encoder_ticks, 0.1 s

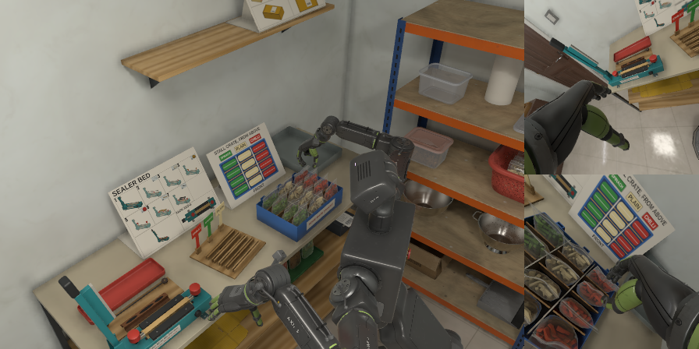R joints 108 96 -102 91 88 -66 4, 396 -575 173, -11 4 -99, 98 -14 -12, 34, tips 15 22 124, 23 71 125, 7 71 125, -10 40 66, -21 39 59. L joints 50 113 -15 131 107 -75 33, 306 359 345, 0 0 -100, -100 0 0, 96, tips 15 12 123, 21 -106 124, 4 -106 125, -13 -107 122, -28 -104 102. Torso joints 398. Base. Camera -59 1019 1361, 31 -74 -60, -93 -37 -4
3280,3144,889,3083,3046,1295,2091,34,15,22,124,23,71,125,7,71,125,-10,40,66,-21,39,59,2617,3330,1877,3537,3260,1194,2426,96,15,12,123,21,-106,124,4,-106,125,-13,-107,122,-28,-104,102,398,0,0,2048

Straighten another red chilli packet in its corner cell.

3264,3103,877,3021,3076,1346,2039,34,15,22,124,23,71,125,7,71,125,-10,40,66,-21,40,59,2618,3330,1877,3537,3260,1194,2426,96,15,12,123,21,-106,124,4,-106,125,-13,-107,122,-28,-104,102,398,0,0,2048
